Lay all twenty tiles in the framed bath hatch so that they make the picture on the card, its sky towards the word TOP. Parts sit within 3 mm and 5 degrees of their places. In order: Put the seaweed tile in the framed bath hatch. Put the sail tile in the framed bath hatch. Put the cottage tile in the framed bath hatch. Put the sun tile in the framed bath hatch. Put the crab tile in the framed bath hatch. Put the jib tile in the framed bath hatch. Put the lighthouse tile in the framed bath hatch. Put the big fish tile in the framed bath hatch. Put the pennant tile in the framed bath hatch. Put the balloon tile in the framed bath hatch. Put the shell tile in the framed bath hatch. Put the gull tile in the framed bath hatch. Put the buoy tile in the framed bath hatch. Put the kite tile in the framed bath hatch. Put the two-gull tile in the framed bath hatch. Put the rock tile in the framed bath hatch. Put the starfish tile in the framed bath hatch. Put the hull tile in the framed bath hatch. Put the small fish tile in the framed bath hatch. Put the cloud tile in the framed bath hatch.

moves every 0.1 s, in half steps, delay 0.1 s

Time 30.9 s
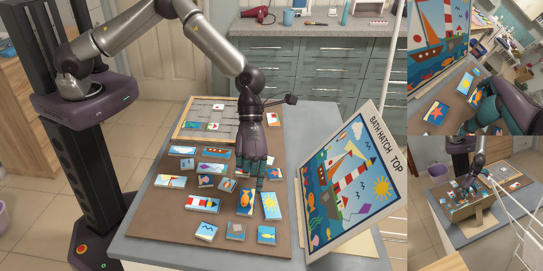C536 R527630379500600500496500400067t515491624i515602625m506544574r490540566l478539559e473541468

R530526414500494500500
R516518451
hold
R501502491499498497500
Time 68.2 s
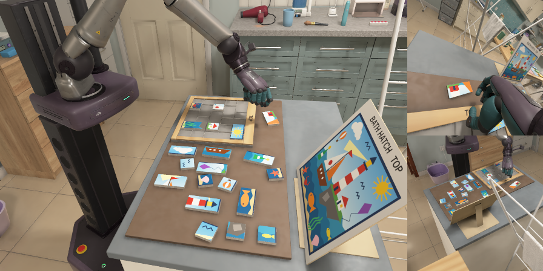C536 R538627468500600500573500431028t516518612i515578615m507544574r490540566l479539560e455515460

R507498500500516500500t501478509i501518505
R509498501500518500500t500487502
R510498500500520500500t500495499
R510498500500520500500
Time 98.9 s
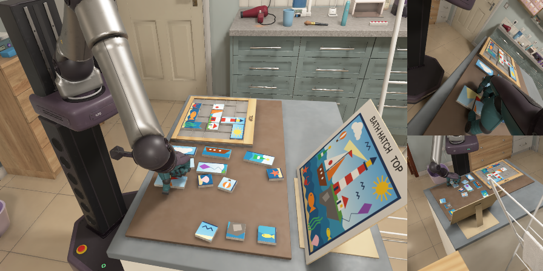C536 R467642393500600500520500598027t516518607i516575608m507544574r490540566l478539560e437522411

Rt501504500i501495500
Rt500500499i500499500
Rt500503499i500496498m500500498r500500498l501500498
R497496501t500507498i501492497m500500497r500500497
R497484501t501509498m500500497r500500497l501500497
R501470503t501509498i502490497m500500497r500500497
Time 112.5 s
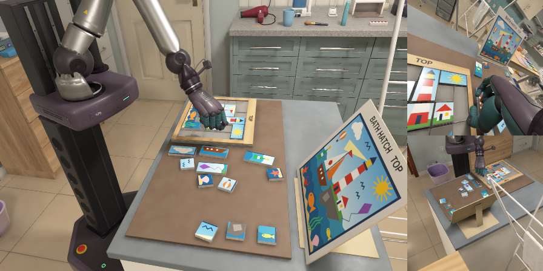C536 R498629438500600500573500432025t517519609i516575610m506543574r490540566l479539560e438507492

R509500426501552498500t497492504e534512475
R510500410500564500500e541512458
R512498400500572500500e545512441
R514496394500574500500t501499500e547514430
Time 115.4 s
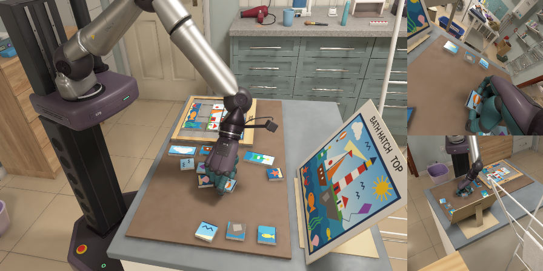C536 R506643387500600500455500411024t516520607i516573608m506543574r490540566l479539560e463527446

R498484499t501509498i501491497m500500497r500500497e486490478
R496470502500498500500t501509498i501490497m500500497r500500497l501501497e480480484
R498458521500490500500t501510498m500500497r500500497e476468503
R501454544500478500500m500500497r500500497l500500498e472456524
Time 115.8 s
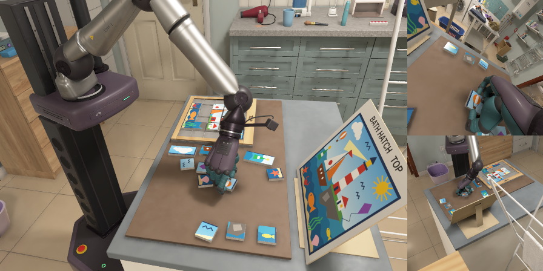C536 R506640387500600500455500411022t517520607i517571607m506544570r490540562l479539556e460525444

R508456585500458500500m500500497r500500497l500500498e467446548
R512462622500442500500e461440565
R515468653500426500500m500500497r500501497l500501498e454438578
R516472673500418500500e452442581
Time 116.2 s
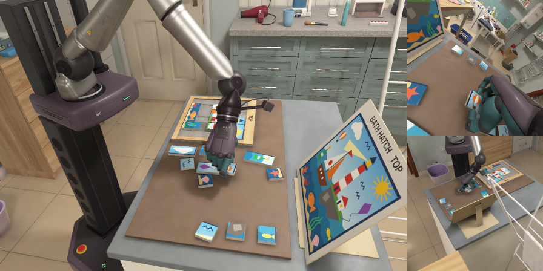C536 R508634401500600500477500403022t517520607i517571607m506544566r491540559l479540553e455515453

R515480684500412500500e452448578
R517486688502410501500m500501498r499501499l500501499e455458573
R516494690502408501500
R516496690502408501500
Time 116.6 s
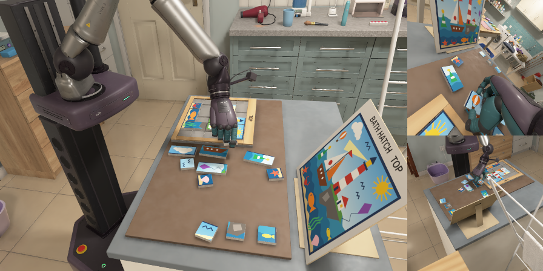C536 R511631430500600499524499403023t517520607i517571607m506544563r490541557l478541552e448508465

R516498690501408498500t500510496r500502499l500501499
R516498690501408498500
R516500690501408498500e482492551
R516502687500408500500e489500548
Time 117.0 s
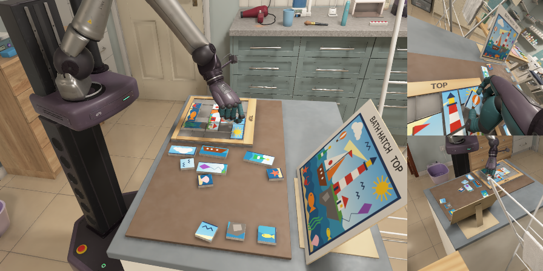C536 R515630460500600500568500427023t517521607i517572608m506545563r490543556l478542551e443506473

R514510679500414500500e500508546
R513518663502422501500e510516543
R510524628502438501500e516520537
R508522592503454499500e517520528
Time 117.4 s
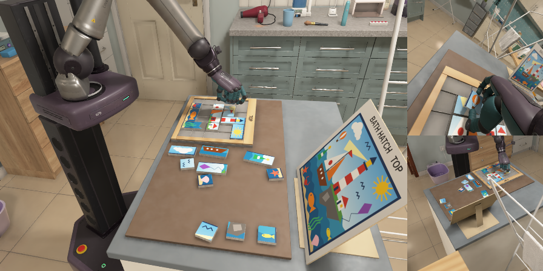C536 R517632485500600499592500461023t517521607i517572608m506545563r490543556l478542551e444507478

R503516553501472498500
R499508526
hold
hold
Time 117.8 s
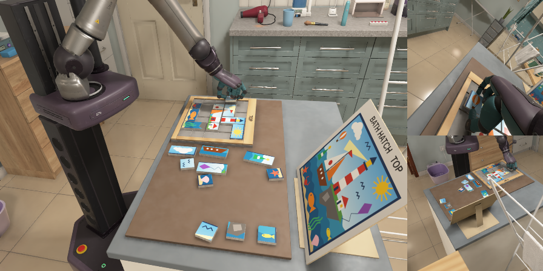C536 R518635496500600500598500481023t517521607i517572608m506545563r490543556l478542551e446509482

hold
hold
R498508499
R497518498
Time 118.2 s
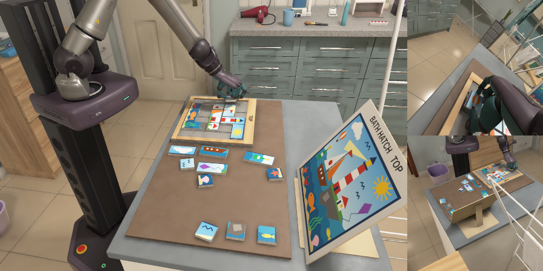C536 R518635497500600500598500481023t517521607i517572608m506545563r490543556l478542551e446509482

R497522498
R498520499
hold
hold
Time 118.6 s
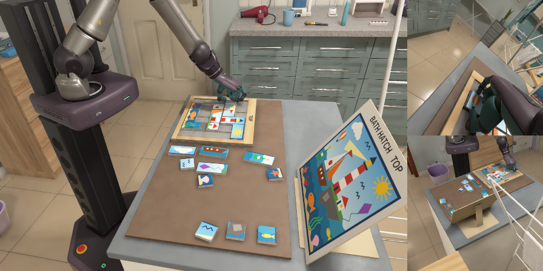C536 R518639497500600500598500481023t517521607i517572608m506545563r490543556l478542551e448511483

hold
hold
Rt500507498i501492498
R497498501t500503499i500497499
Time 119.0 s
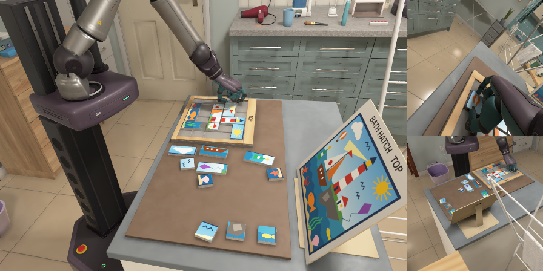C536 R518639497500600500598500481023t517521607i517572608m506545563r490543556l478542551e448511483

R497496501t500499500i500501500
R497492501t498497500i500503500
R496484499t499495501i500505500
R496474495t499492505i499510506m500499505r500498504l500498503
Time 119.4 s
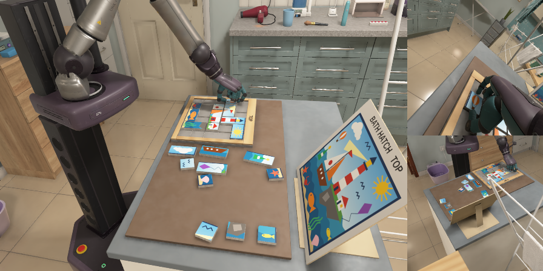C536 R518638497500600500598500481027t515518607i517575608m506545563r490543556l478542551e447511483

R492464480500498500500m500498507l501497505
R487458455500496500500m500499507r500498507l501498506
R477458417500494500500t500498502m500500506r500500504
R469464382500492500500r500500503l500500504
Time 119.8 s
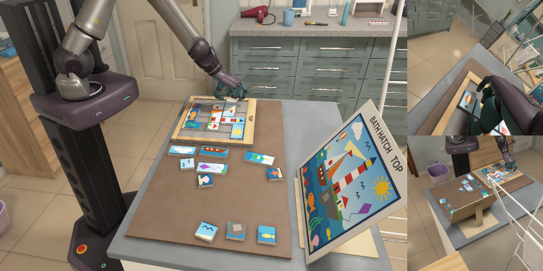C536 R517632491500600500598500482037t515511612i516583614m506543571r490541563l479539557e443506479

R460474359500490500500m500501503r500500502l500500502
R456486352500490500500r500500502
R455494349500488500500r500500502l500500501
R457498350500488500500
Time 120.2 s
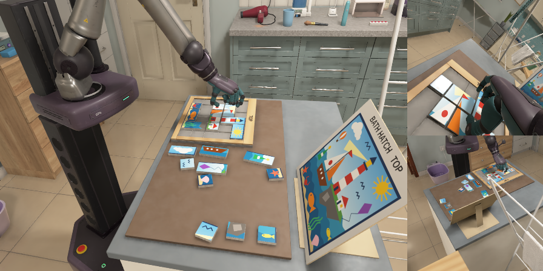C536 R511630469500600500599500488038t515511613i516583614m506544574r490541565l478539559e439502461

R457498345500488500500r500499501e459500351
R456498340500488500500e447506353
R454498333500488500500e434512351
R451502329500488500500e423524343
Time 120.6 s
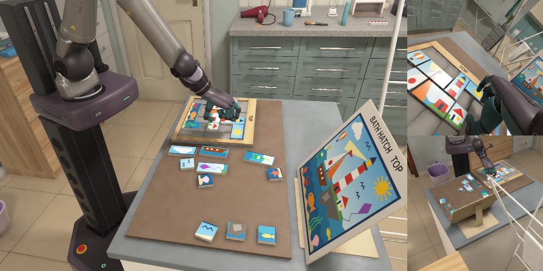C536 R505630444500600500600500494038t515511613i516583614m506544574r490540566l478539560e432502437

R451506329500488500500
R451516327500488500500
R452522322501488498500
R452526325501488498500
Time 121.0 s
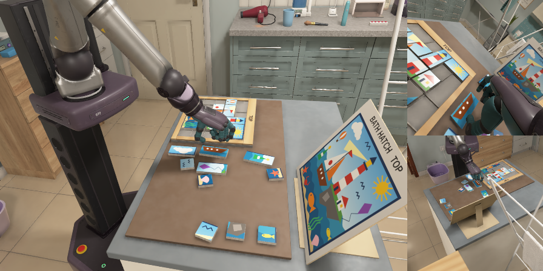C536 R499631421500600500600500501038t515511613i516583614m506544574r490540566l478539560e422506418

R456528337501490498500
R463526369498492499500
R470526405498494499500
R482518444
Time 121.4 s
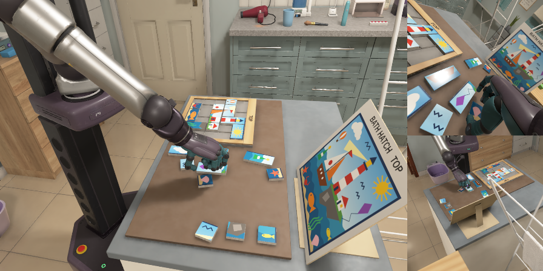C536 R492636395500600500600500507038t515511613i516583614m506544574r490540566l478539560e403521395

R490510472500498500500
hold
hold
hold
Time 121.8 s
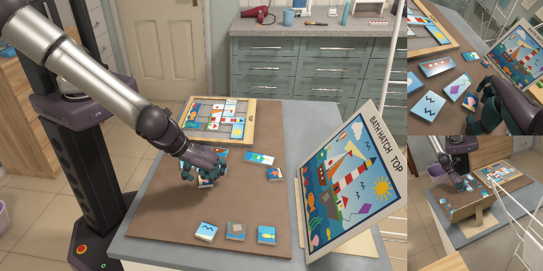C536 R491638391500600500600500508038t515511613i516583614m506544574r490540566l478539560e401524393

hold
hold
hold
R499500504
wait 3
R499498502
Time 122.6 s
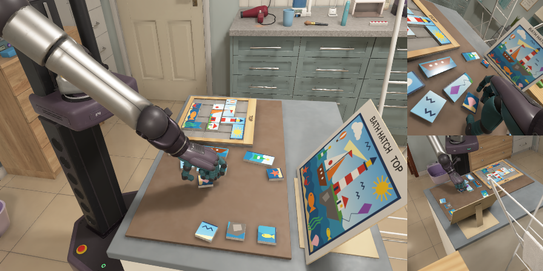C536 R491638391500600500600500508038t515511613i516583614m506544574r490540566l478539560e401524393

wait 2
R499520502t501506494i501495494
R501536503500502500500
R501536503i500495495
R502522501t500504498i500496499
Rt500505499i500495500
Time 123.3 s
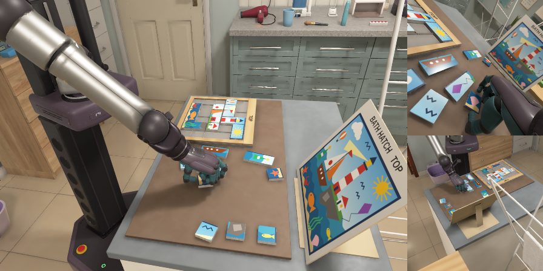C536 R491642392500600500600500507029t516517607i516577608m506544574r490540566l478539560e403527391

Ri501495500
R497500501t501504500i501495500
Rt500500499i500498499
R497498501t500503499i500495498m500500498r500500498l501500498
R499496502t500507498i501492497m500500497r500500497
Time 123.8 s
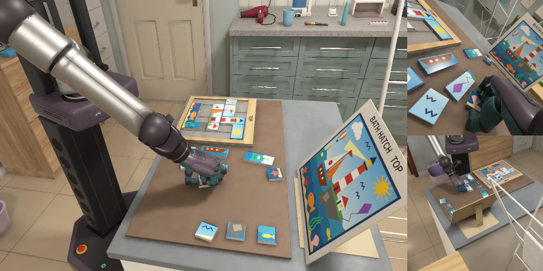C536 R491643392500600500600500507024t516520606i517573608m506544574r490540566l478539560e403527391

R499482502t500509498i501492497m500500497r500500497l501500497
R499470504t501509498i501491497m500500497r500500497
R492458519500502500500t501510498m500500497r500500497l501500498
R486456541500504500500m500500497r500500497l500500498
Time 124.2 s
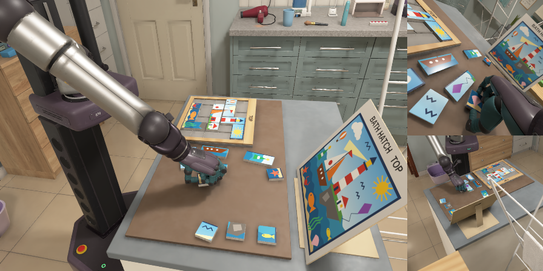C536 R491640392500600500600500507023t516521606i517572607m506544570r490540562l479539556e402524393

R476458575500510500500i502490497m500500497r500500497l500500498
R467462608500514500500
R458468636500518500500m500500497r500501497l500501498
R452474653500520500500
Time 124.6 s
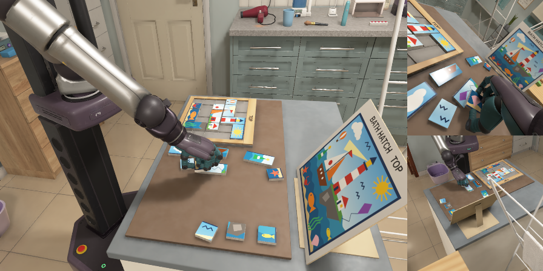C536 R488634404500600500600500501022t516521607i517572607m506544567r490540559l479539554e404512404

R449482664500522500500i501490497m500500497l500501498
R448490663500522500500
R450502655500520500500m500501498r499501499l500501499
R453514640500518500500
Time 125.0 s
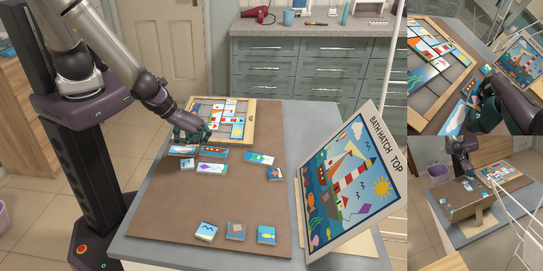C536 R481631429501600500599500490022t516521607i517572608m507544563r490541557l478541552e414501424

R462522610500516500500
R469524578499512502500t501510497r500502499
R480516544
hold
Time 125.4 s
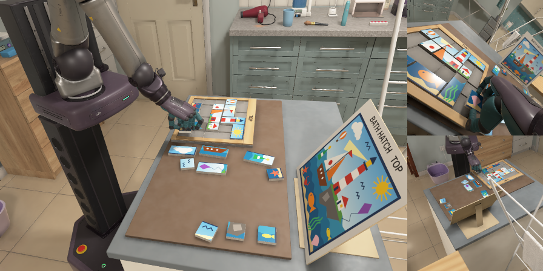C536 R475634447500600500598500481023t516521607i517572608m506545562r490543556l478541551e424500433

hold
hold
R497500501
hold
R497502501
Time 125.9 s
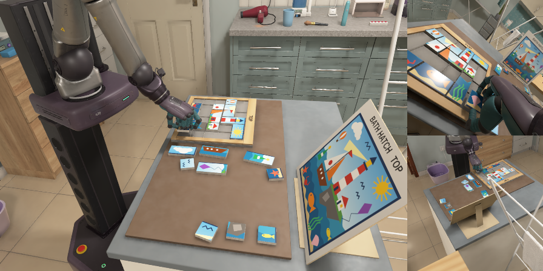C536 R474635448500600500598500481023t516521607i517572608m506545562r490543556l478542551e425500433

R499510502
R499518502
R500522500
R498518499
